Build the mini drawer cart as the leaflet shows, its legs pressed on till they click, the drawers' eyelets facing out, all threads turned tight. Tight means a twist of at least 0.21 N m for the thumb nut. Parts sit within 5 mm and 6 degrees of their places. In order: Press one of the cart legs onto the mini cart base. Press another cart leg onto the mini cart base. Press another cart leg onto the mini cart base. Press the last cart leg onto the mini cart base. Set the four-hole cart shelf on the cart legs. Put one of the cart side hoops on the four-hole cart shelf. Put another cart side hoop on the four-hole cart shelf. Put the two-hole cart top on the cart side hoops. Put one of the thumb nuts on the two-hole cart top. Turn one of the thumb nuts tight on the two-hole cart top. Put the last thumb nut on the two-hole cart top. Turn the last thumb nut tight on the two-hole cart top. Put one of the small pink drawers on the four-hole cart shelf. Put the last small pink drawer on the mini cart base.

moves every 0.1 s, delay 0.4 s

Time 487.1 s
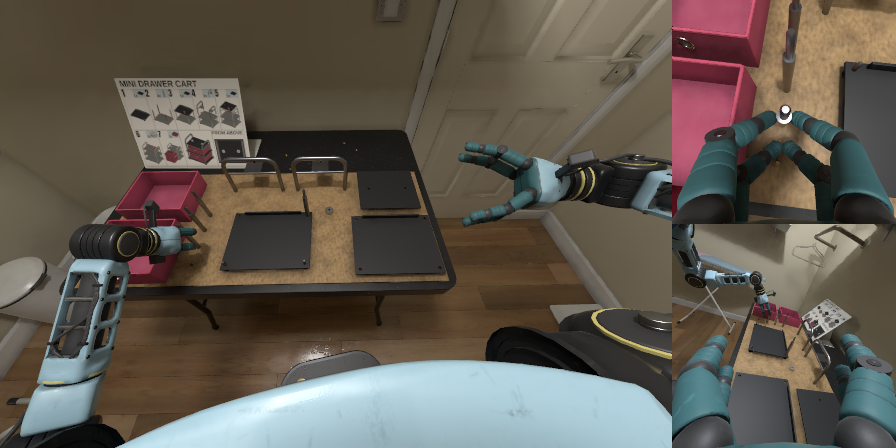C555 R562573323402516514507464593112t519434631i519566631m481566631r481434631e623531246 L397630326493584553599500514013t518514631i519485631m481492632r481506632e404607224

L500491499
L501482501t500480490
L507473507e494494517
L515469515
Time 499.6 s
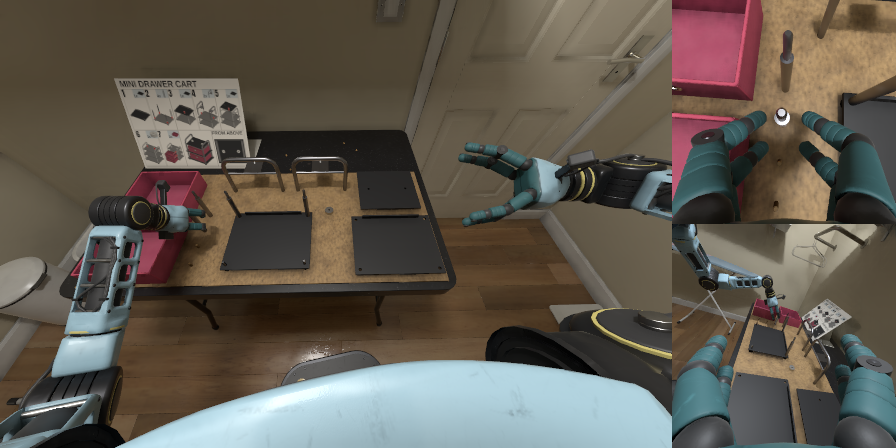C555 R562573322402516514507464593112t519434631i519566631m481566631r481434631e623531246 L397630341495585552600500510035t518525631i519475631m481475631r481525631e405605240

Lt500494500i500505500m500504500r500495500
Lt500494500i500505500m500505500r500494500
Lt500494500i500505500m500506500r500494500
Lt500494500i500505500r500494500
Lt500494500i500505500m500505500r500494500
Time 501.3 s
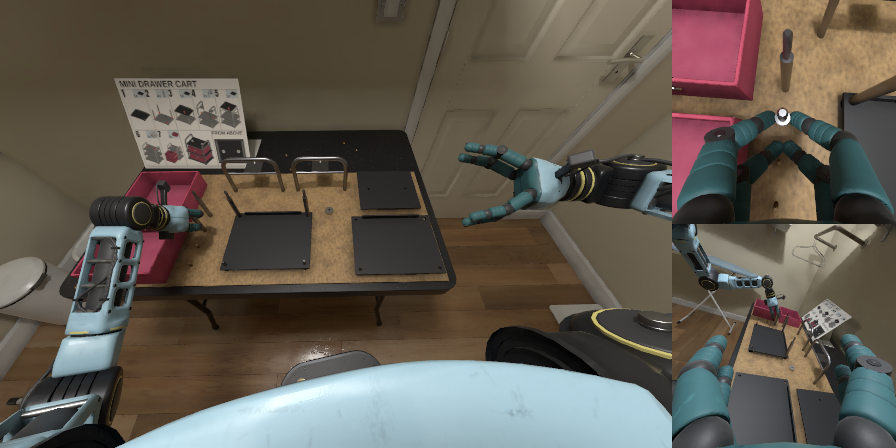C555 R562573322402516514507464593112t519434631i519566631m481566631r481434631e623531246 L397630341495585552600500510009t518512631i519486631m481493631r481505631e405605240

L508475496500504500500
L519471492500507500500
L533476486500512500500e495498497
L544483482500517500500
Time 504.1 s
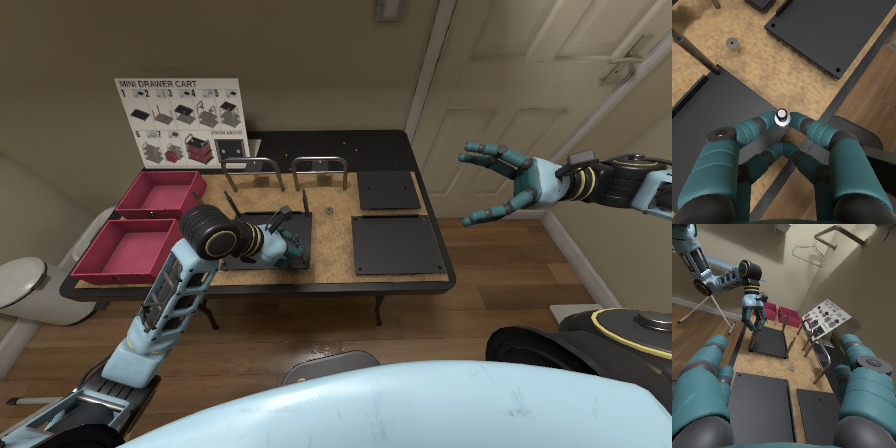C555 R562573323402516514507464593112t519434631i519566631m481566631r481434631e623531246 L474619313540586532562500422007t518510630i519487631m481494630r481504630e414610241

L501511499
L501511499
L500508499
hold
hold
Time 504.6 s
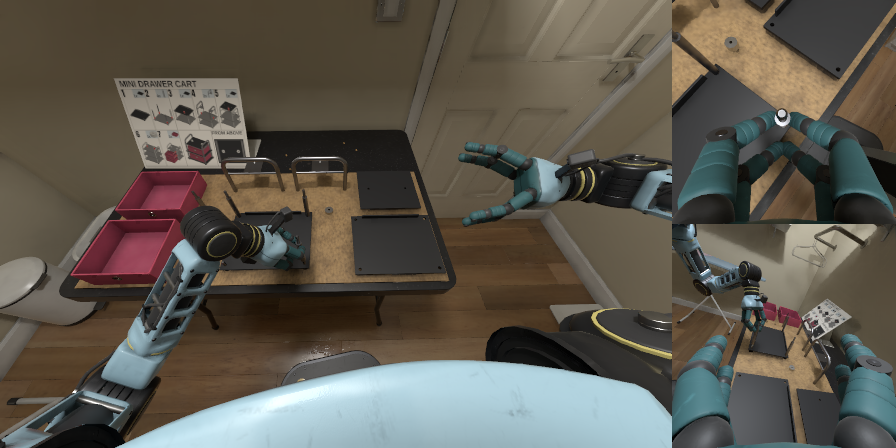C555 R562573323402516514507464593112t519434631i519566631m481566631r481434631e623531246 L474620313540585533562500422007t518510630i519487631m481494630r481504630e414611240

hold
hold
L499504499
L499508499
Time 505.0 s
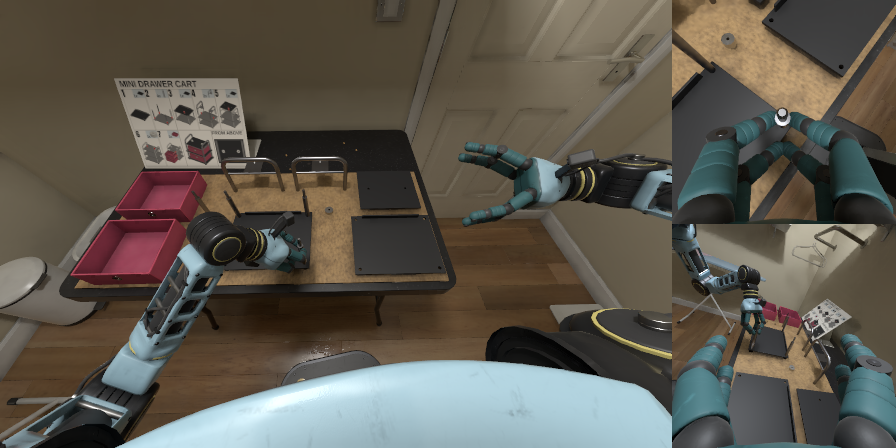C555 R562573323402516514507464593112t519434631i519566631m481566631r481434631e623531246 L475623313540585533562501422007t518510630i519487631m481494630r481504630e414611239

L499512499
L499512499
L500512499
L500511499
L500512499t500480490
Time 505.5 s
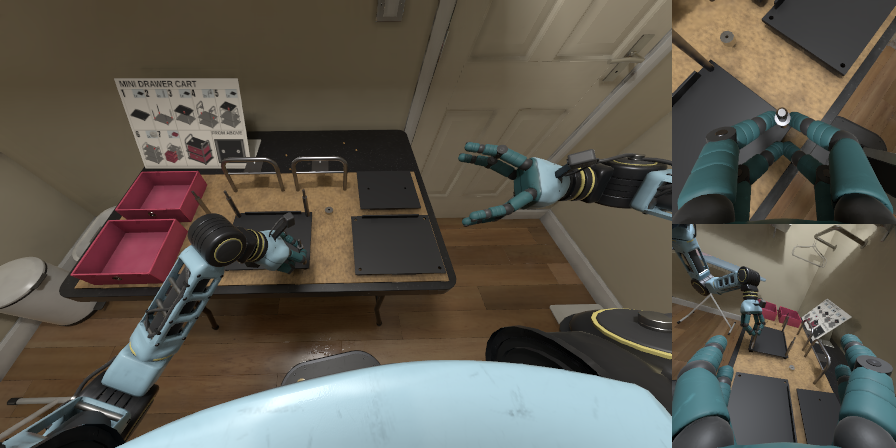C555 R562573323402516514507464593112t519434631i519566631m481566631r481434631e623531246 L475625313540585533562501422007t518510630i519487631m481494630r481504630e414611238

L500511500499500501500
L500511500
L500510500
L499506500
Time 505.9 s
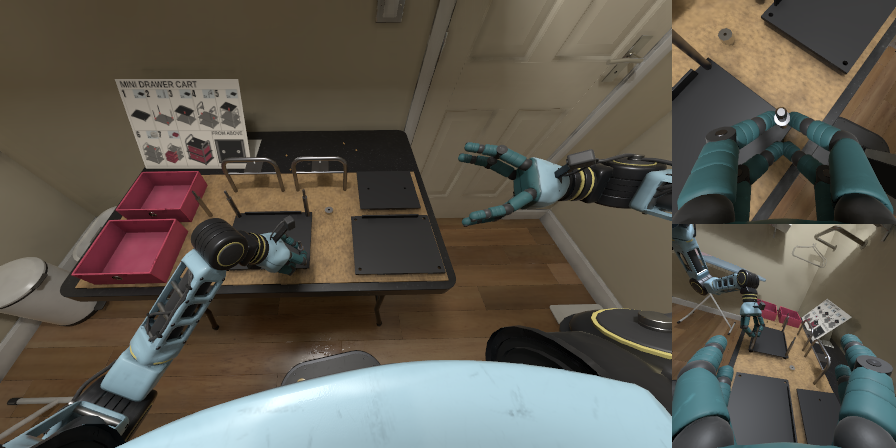C555 R562573323402516514507463593112t519434631i519566631m481566631r481434631e623531247 L475627314541585534562501422007t518510630i519487631m481494630r481504630e413611237

L499501500
L499498500
L500496500
L500495499
L500495499
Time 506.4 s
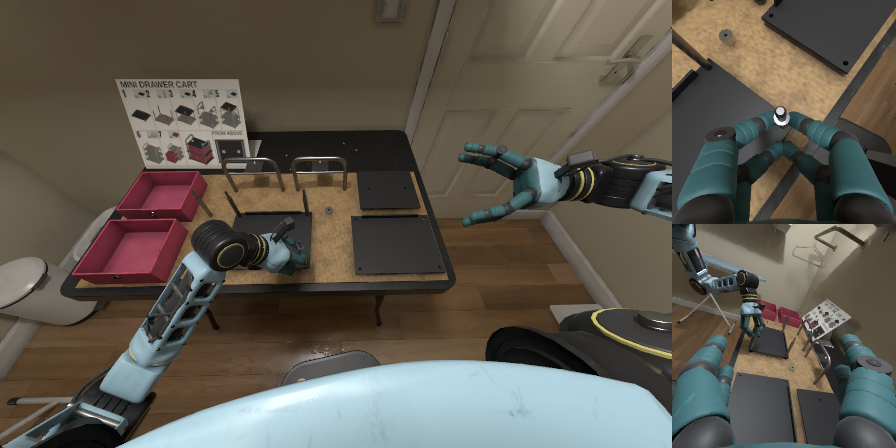C555 R562573323402516514507463593112t519434631i519566631m481566631r481434631e623531247 L475627314541584535562502422007t519510630i519487631m481494630r481504630e413611237

hold
hold
hold
hold
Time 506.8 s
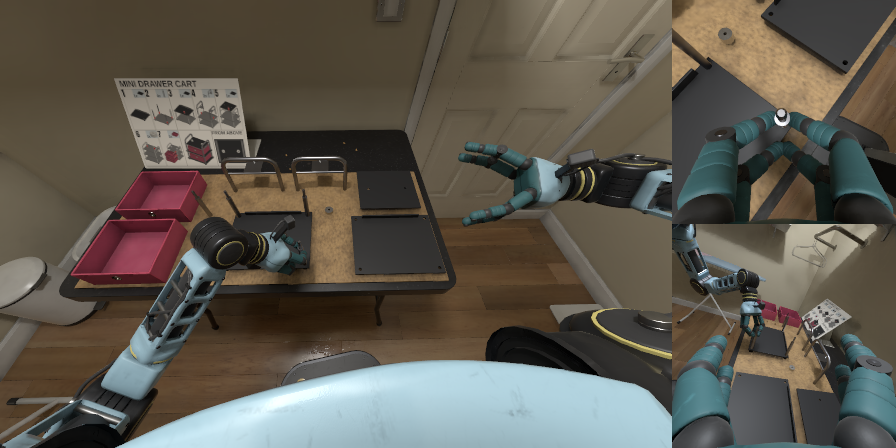C555 R562573323402516514507464593112t519434631i519566631m481566631r481434631e623531246 L475626313540585533562501422007t518510630i519487631m481494630r481504630e414611238

L500501499t500485493i500526487m500522487r500477486
L499503499t500495498i500509497m500508496r500492496
L499504499t500501500i500499500m500499500r500501500
Lt500503500i500497500m500497500r500503500
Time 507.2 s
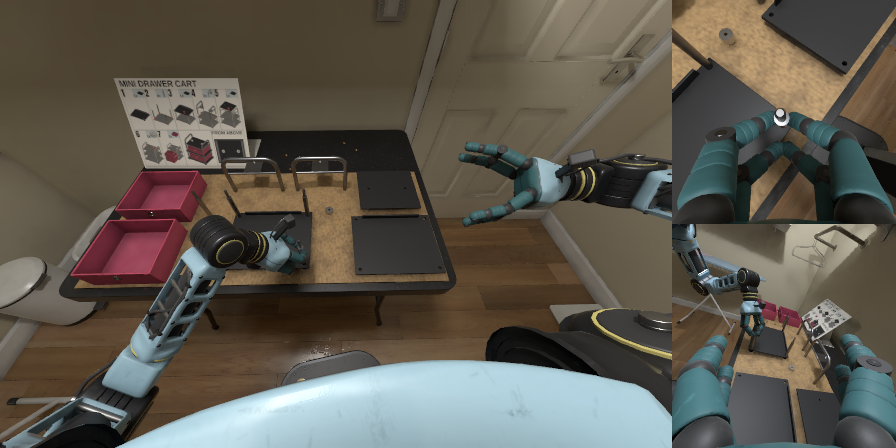C555 R562573322402516514507464593112t519434631i519566631m481566631r481434631e623531246 L475625313540586533562501422007t518510630i519486631m481494630r481504630e414611238

L499501499t500505500i500495500m500495500r500505500
Lt500515500i500486499m500484500r500518500
Lt500515500i500488499
Lt500509500i500494499m500487500r500515500
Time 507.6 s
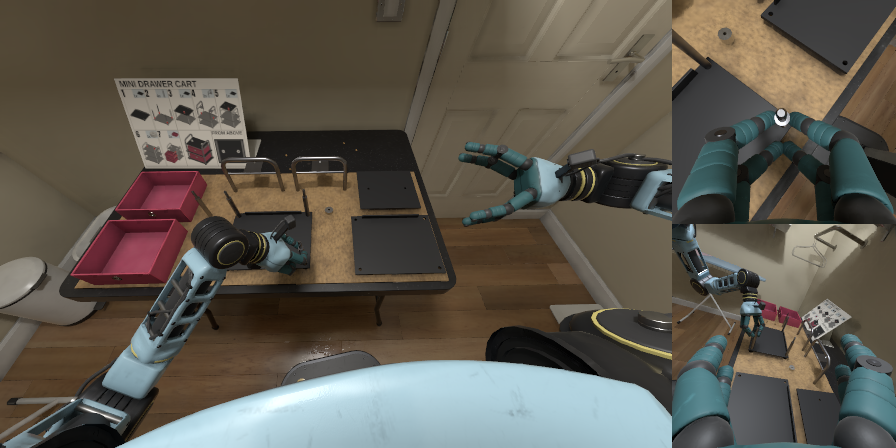C555 R562573323402516514507464593112t519434631i519566631m481566631r481434631e623531246 L475626313540585533562501422012t518512630i519484632m481492631r481506631e414611238

Lt500502501
L499497498i500502500m500497500
L497487497
L495473497
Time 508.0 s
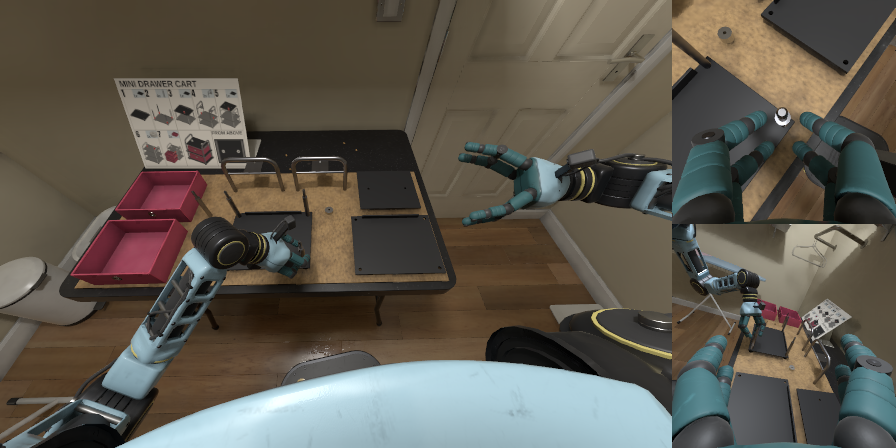C555 R562573323402516514507464593112t519434631i519566631m481566631r481434631e623531246 L475626313540586533562501422037t518526630i519473631m481478631r481522631e414611237

L490459498500498500500
L484451502500496500500
L472456510500491500500
L459467520500486500500
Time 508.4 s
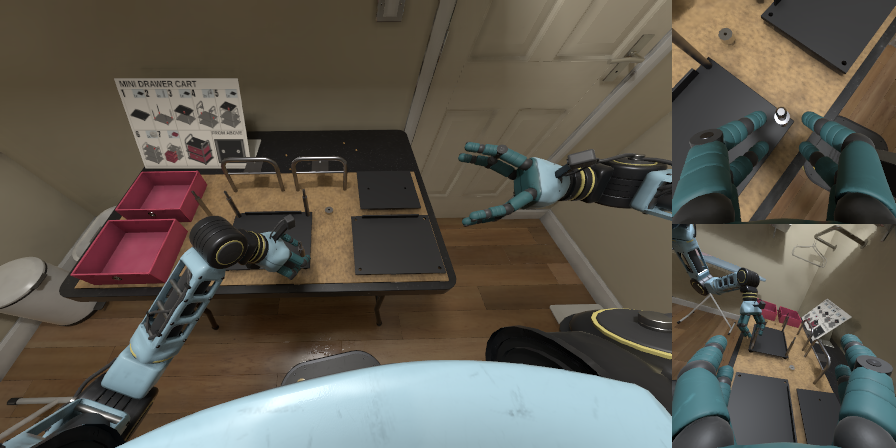C555 R562573323402516514507464593112t519434631i519566631m481566631r481434631e623531246 L474623313540585533562501422034t518525631i519475631m481475631r481525631e413611238

L447482527500482500500
L441492531500479500500
L439497532500478500500
L438499533501478500500
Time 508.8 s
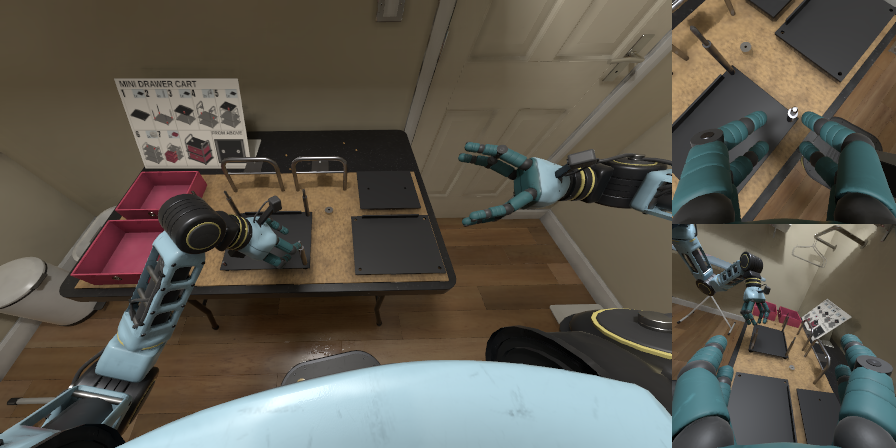C555 R562573323402516514507464593112t519434631i519566631m481566631r481434631e623531246 L467609315537585536568501427034t518525631i519475631m481475631r481525631e412608244

L438500533501477500500
L438500534501477500500e488490505
L437500534501477500500
L437500534501477500500
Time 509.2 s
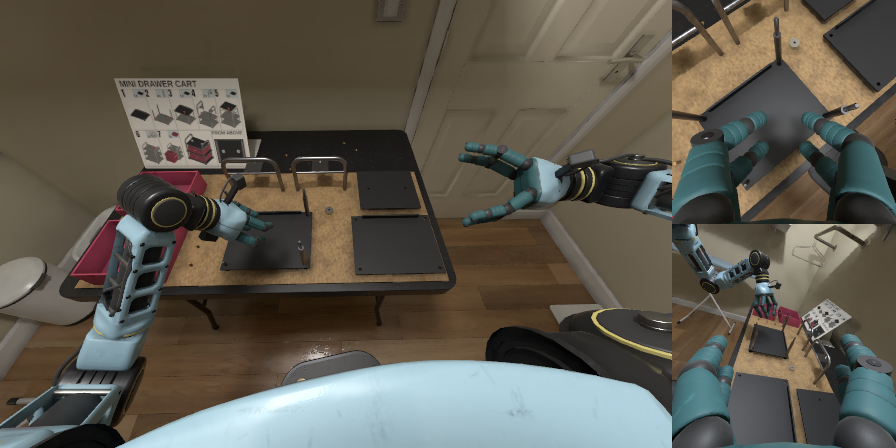C555 R562573322402516514507464593112t519434631i519566631m481566631r481434631e623531246 L449607325529585543583500444034t518525631i519475631m481475631r481525631e408606245

L437500533501477500500
L438500533501477501500
L438501533501477501500
L439504533500478501500
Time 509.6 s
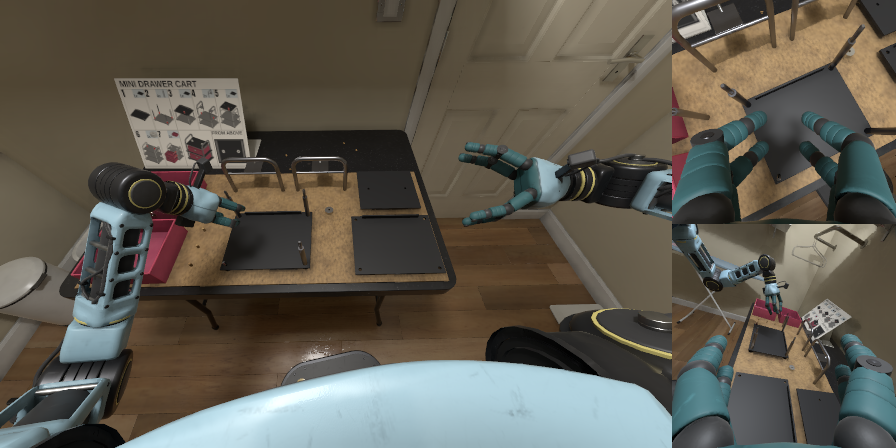C555 R562573322402516514507464593112t519434631i519566631m481566631r481434631e623531246 L429608336519585549594499465034t518525631i519475631m481475631r481525631e405603247

L444515530500480501500
L452525525501483501500
L465531518501487501500
L478529511501491501500
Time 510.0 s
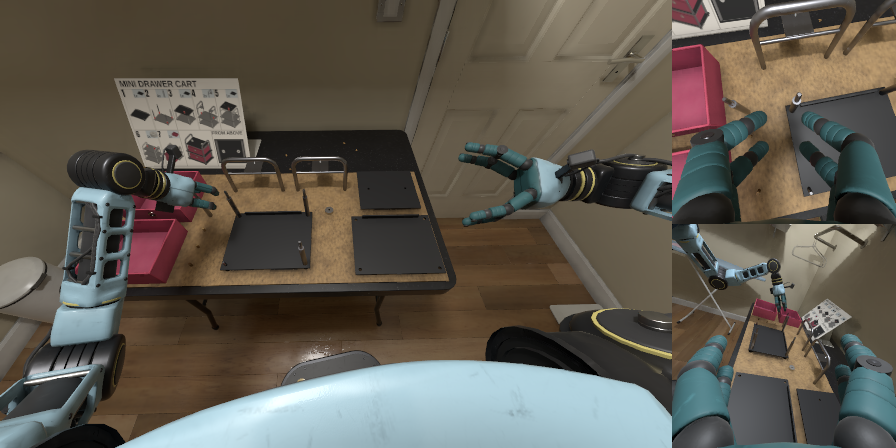C555 R562573322402516514507464593112t519434631i519566631m481566631r481434631e623531246 L410608347507585552599499489034t518525631i519475631m481475631r481525631e404599252

L488521505
hold
hold
hold
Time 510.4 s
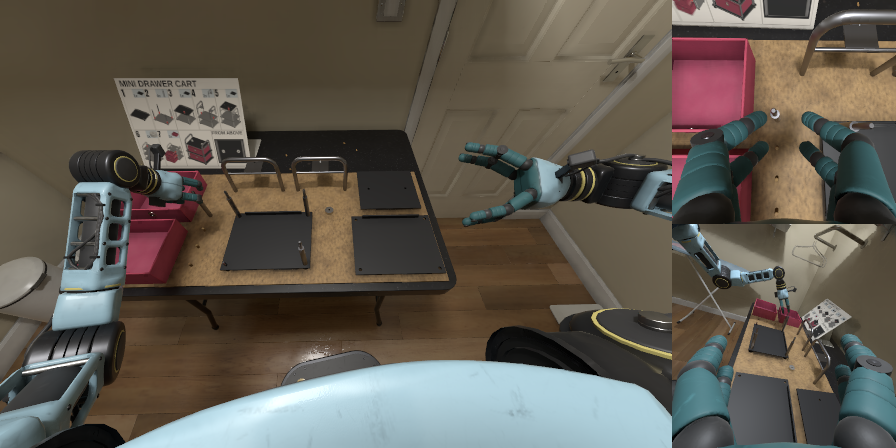C555 R562573322402516514507464593112t519434631i519566631m481566631r481434631e623531246 L397616354498585552600499504034t518525631i519475631m481475631r481525631e404598255

hold
hold
L500508500
L501515501
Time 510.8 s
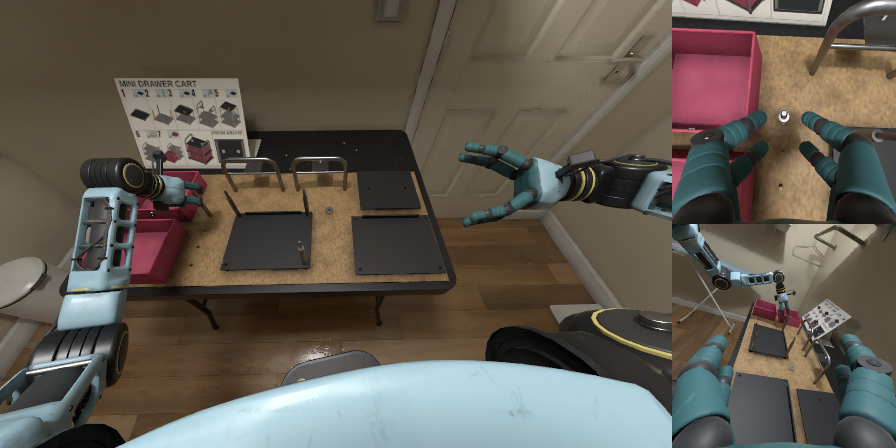C555 R562573322402516514507464593112t519434631i519566631m481566631r481434631e623531246 L396619355497585552600500506034t518525631i519475631m481475631r481525631e405598254

L501523502501500500500
L501525503
L500524502
L500520502
L500514500
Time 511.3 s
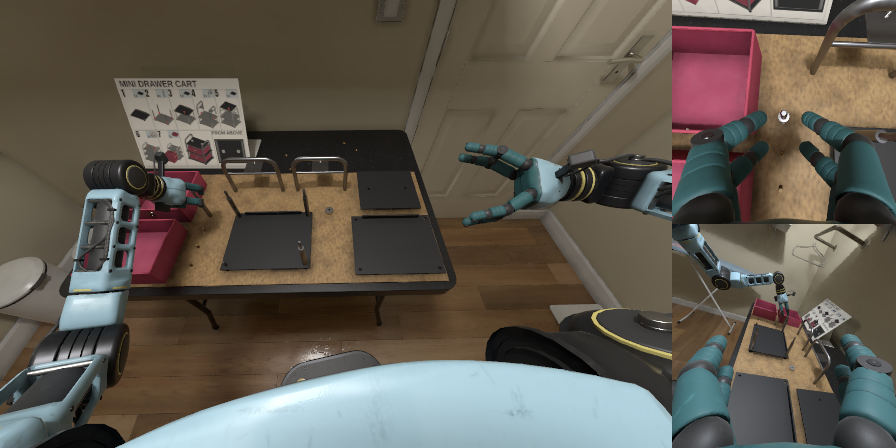C555 R562573322402516514507464593112t519434631i519566631m481566631r481434631e623531246 L396622355497585552600500506034t518525631i519475631m481475631r481525631e405599254

hold
hold
L500500499
hold
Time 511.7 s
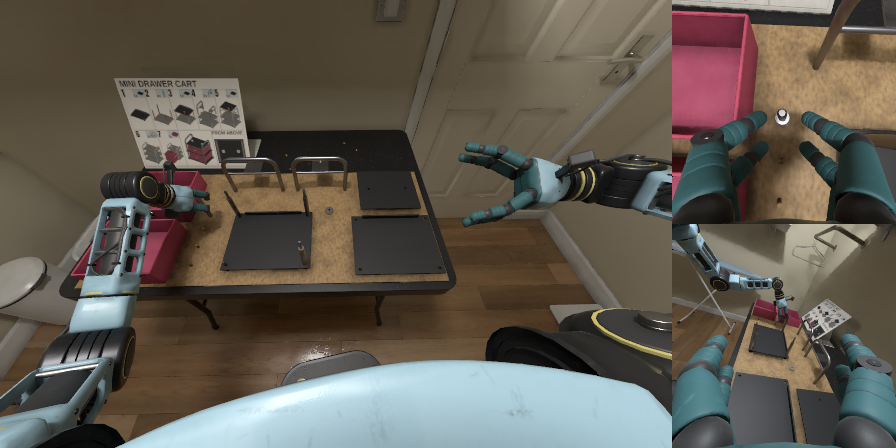C555 R562573322402516514507464593112t519434631i519566631m481566631r481434631e623531246 L396629356497585553600500506034t518525631i519475631m481475631r481525631e407601253

hold
Lt501494499i500504500m500504500r500495500
hold
Lt500494500m500504500r500495500
Lt500496500i500504500m500504500r500495500
Lt500496500i500504500m500504500r500495500
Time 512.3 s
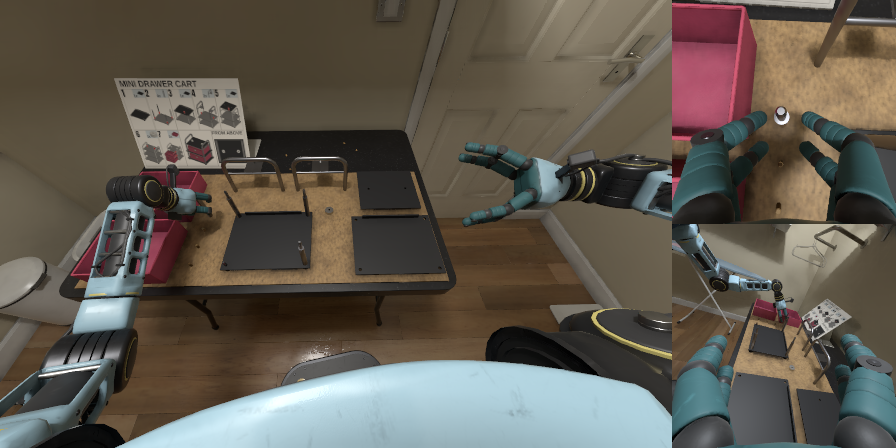C555 R562573322402516514507464593112t519434631i519566631m481566631r481434631e623531246 L396630356497585553600500506034t518525631i519475631m481475631r481525631e407601253

Lt500495500m500504500r500495500
Lt500495500i500504500m500504500r500495500
Lt500496500i500504500m500504500r500495500
Lt500495500m500504500r500495500
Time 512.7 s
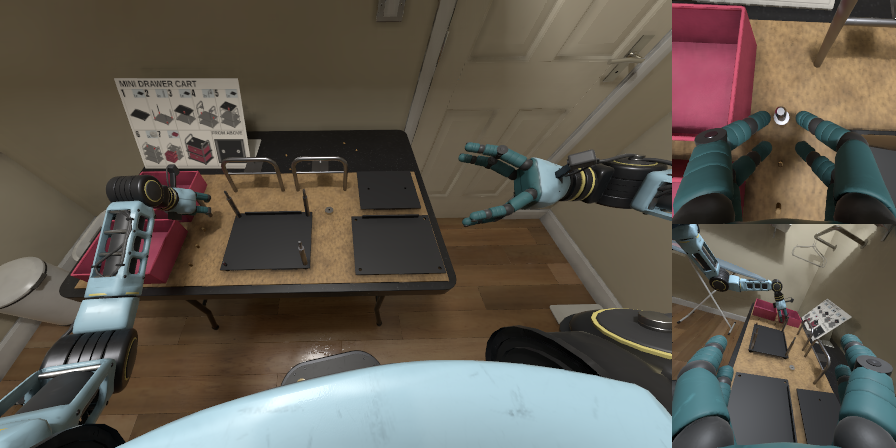C555 R562573322402516514507464593112t519434631i519566631m481566631r481434631e623531246 L396630356497585553600500506022t519518631i519480631m481480631r481519631e407601253

Lt500495500i500504500m500504500r500495500
Lt500501500i500499500m500504500r500495500
Lt500501500m500504500r500495500
Lm500499500r500495500
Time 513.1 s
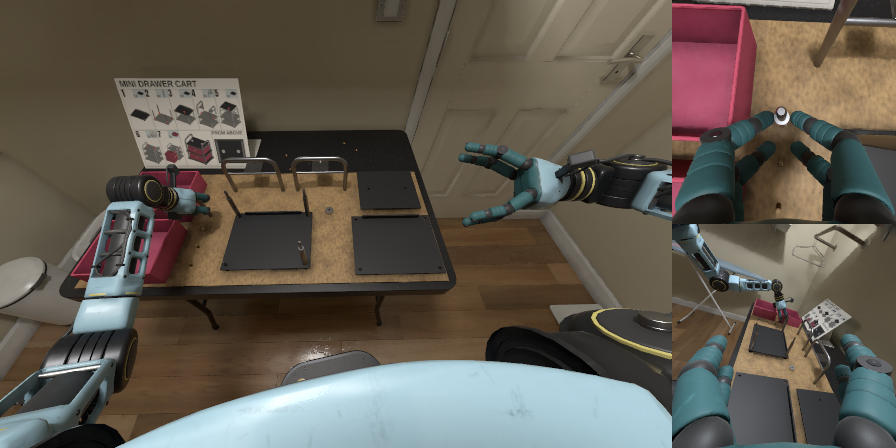C555 R562573322402516514507464593112t519434631i519566631m481566631r481434631e623531246 L396630356497585553600500506013t519513631i519484631m481484631r481514631e407601253

Lr500495500
Lt500491497i500513496m500511496r500489495
Lt500484492i500525489m500524488r500479487
Lt500478488i500532482m500531481r500473480
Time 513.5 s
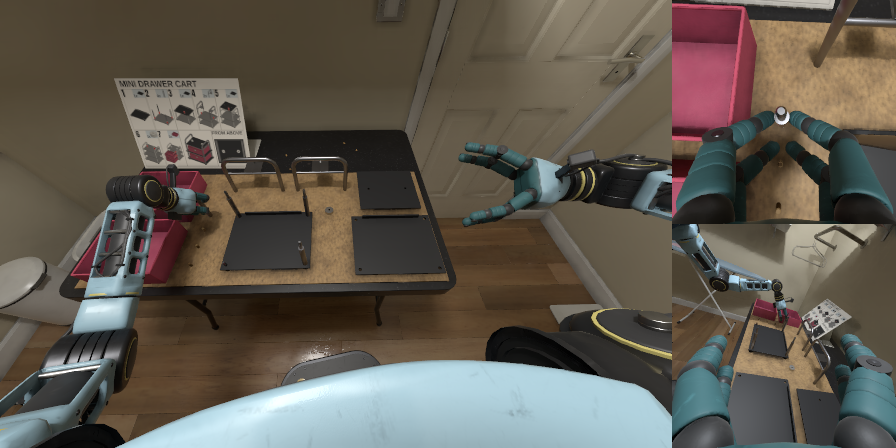C555 R562573322402516514507464593112t519434631i519566631m481566631r481434631e623531246 L396630356497585553600500506013t519513631i519483631m481489631r481508631e407601253

Lm500528482
L500495499i500531482m500528482r500475482
L500487499t500481490
L502478495500502500500
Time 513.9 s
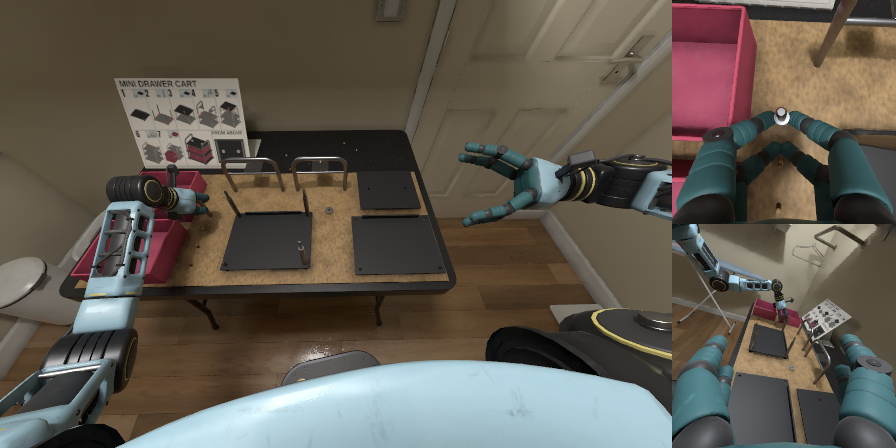C555 R562573322402516514507464593112t519434631i519566631m481566631r481434631e623531246 L396630356497585553600500506008t519510630i519486630m481492630r481502629e407601253

L506471487500505500500
L512471475500510500500e487499484
L517477463500515500500
L522484454500518500500
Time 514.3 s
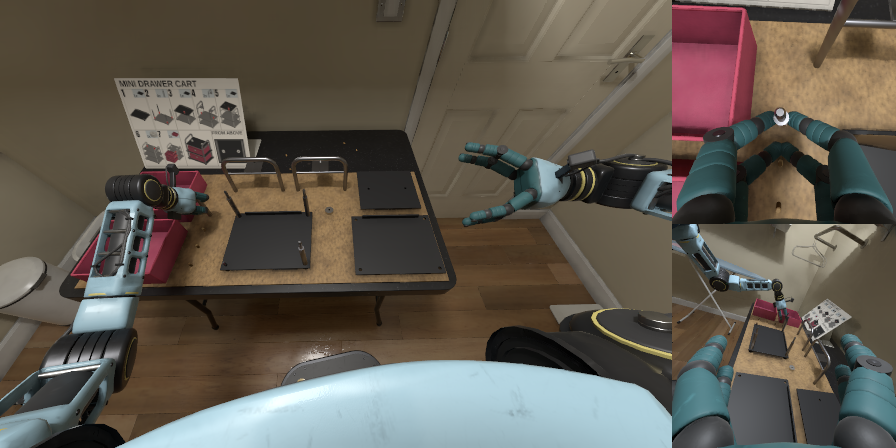C555 R562573322402516514507464593112t519434631i519566631m481566631r481434631e623531246 L396628356497585553600500506007t519509630i519486630m481492629r481502629e407601253

L524489449500520500500
L526491447499521500500
L526491447499522499500
L526492447499522499500
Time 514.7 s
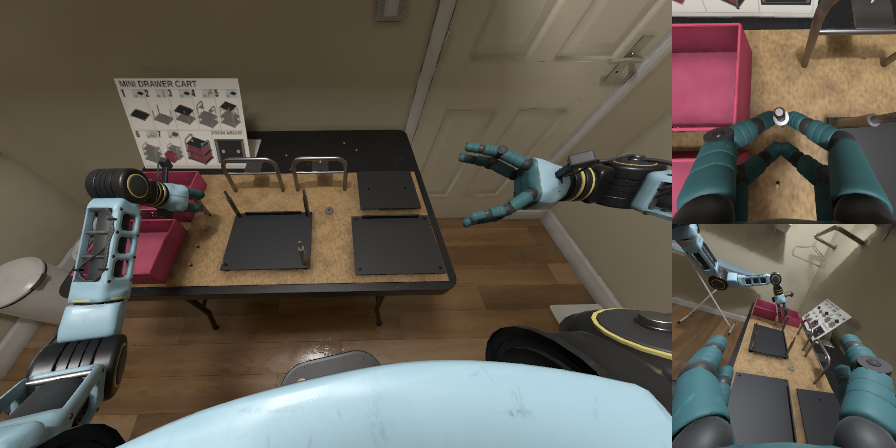C555 R562573322402516514507464593112t519434631i519566631m481566631r481434631e623531246 L400620349502585553600501496007t519509630i519486630m481492629r481502629e403601246

L526491447499522499500
L526493447499522500500
L526495448499522500500
L522502456499519500500
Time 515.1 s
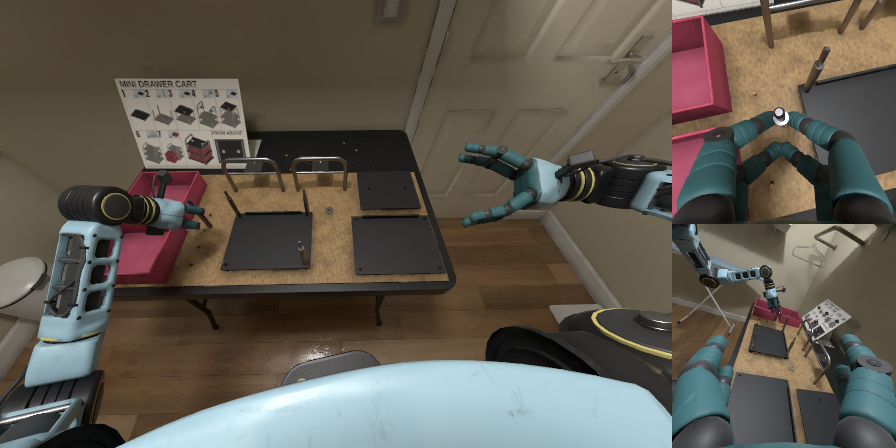C555 R562573322402516514507464593112t519434631i519566631m481566631r481434631e623531246 L409617333513584552597501474007t519509630i519486630m481492629r481502629e399603233

L516512468499513499500
L509516481499508499500
hold
hold
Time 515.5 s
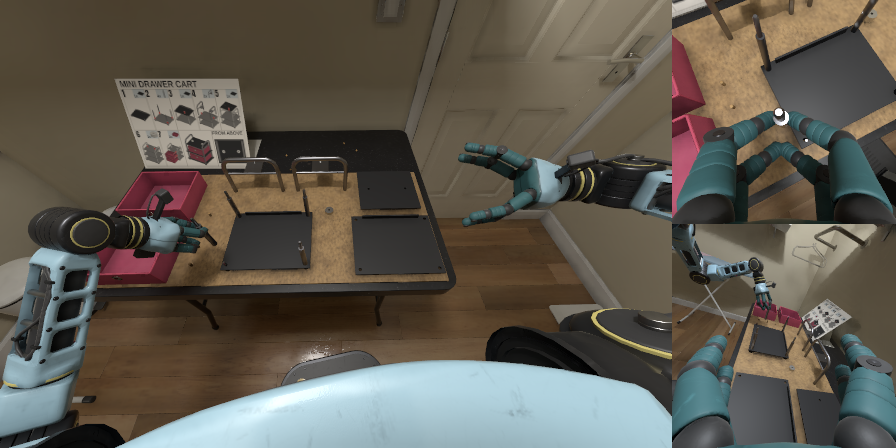C555 R562573323402516514507464593112t519434631i519566631m481566631r481434631e623531246 L417615317524585547588501453007t519509630i519486630m481492629r481502629e398603221

L500502498
hold
hold
hold
